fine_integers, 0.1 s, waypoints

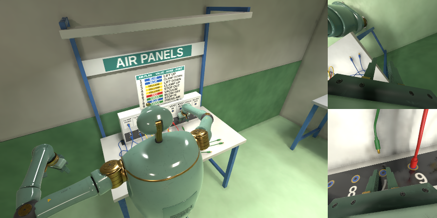R 636 -467 89, 40 2 -92, -1 100 2, 21. L 327 499 276, 15 -14 -98, 65 76 -1, 31. Base. Camera -472 201 1079, 76 -33 -55, -43 -90 -4
63626,-46677,8913,-58,27301,248,2100,32739,49908,27643,10161,27686,-1235,3127,0,0,0

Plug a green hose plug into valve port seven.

63211,-46695,8903,-57,27298,261,0,32714,49907,27652,10028,27688,-1184,3127,1,-21,2
